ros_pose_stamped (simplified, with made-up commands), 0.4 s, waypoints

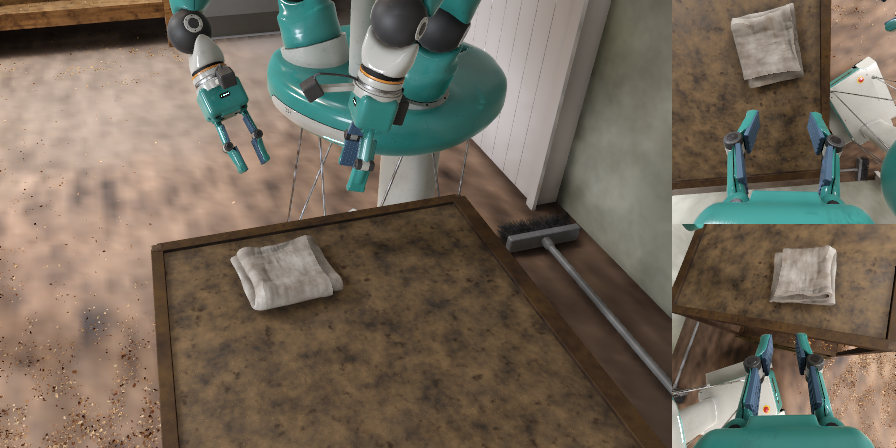R 506 149 841, 7 68 -73, 95 -26 -15, 28. L 475 346 894, 19 -13 -97, -61 -79 -1, 60. Camera 1097 881 1421, -59 -53 -61, -68 73 2
right_pose: {position: {x: 0.5062, y: 0.1495, z: 0.8414}, orientation: {x: -0.756, y: -0.543, z: -0.242, w: 0.274}}
right_gripper: {position: 0.0285}
left_pose: {position: {x: 0.4747, y: 0.3456, z: 0.8938}, orientation: {x: 0.940, y: -0.321, z: 0.110, w: 0.034}}
left_gripper: {position: 0.0598}

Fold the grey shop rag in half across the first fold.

right_pose: {position: {x: 0.5066, y: 0.1495, z: 0.8411}, orientation: {x: -0.757, y: -0.542, z: -0.242, w: 0.274}}
left_pose: {position: {x: 0.4735, y: 0.3476, z: 0.8950}, orientation: {x: 0.940, y: -0.321, z: 0.108, w: 0.034}}
